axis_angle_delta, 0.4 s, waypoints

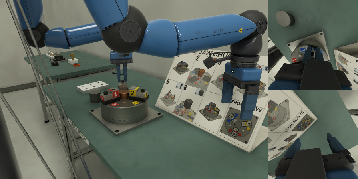R 523 -334 143, 0 0 -100, -47 -88 0, 94. L 395 133 135, 0 0 -100, 91 -41 0, 18. Base. Camera 16 -622 398, 47 81 -35, 86 -51 -3

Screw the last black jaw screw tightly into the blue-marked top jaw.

right position: 0.1 0.0 0.0
left position: -0.9 -1.3 0.1; rotation: 0.01 -0.01 1.00 11.1
base: 0.1 0.0 0.0
